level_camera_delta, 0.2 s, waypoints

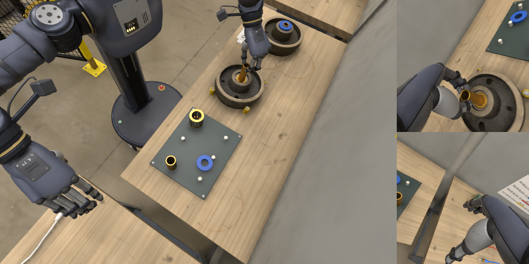R -232 470 81, 0 100 0, 74 0 -67, 96, tips 15 -12 123, 21 106 124, 4 106 125, -13 107 122, -28 104 102. L 206 589 515, 0 100 2, -46 -2 89, 17, tips 15 -29 124, 24 -61 125, 7 -61 125, -10 -43 56, -22 -41 51. Camera 1581, 5 92 39, 100 -5 0

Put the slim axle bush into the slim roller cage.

R500500500 L499512501500500500485t502481494i498511497m499509496r500500500l500500500
